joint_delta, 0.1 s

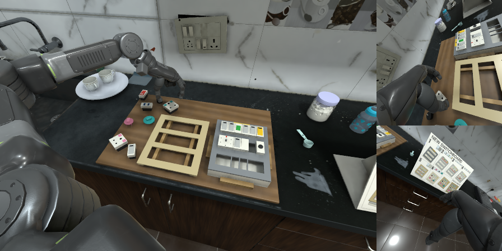R joints -32 68 68 120 90 -89 -2, 306 -464 226, 0 0 -100, 97 24 0, 96, tips 15 -12 123, 21 106 124, 4 106 125, -13 107 122, -28 104 102. L joints 103 84 -102 94 107 -55 -27, 452 444 139, 0 0 -100, -85 53 0, 59, tips 15 -10 124, 24 -84 125, 6 -84 125, -10 -40 66, -21 -39 59. Torso joints 311. Base. Head 38 44. Camera 67 51 544, 54 44 -71, 61 -79 -2

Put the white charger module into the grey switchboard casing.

Rt500500500i500500500m500500500r500500500l500500500 L459480519329643417218501t500500500i500500500m500500500l500500500 B500500500 E500500
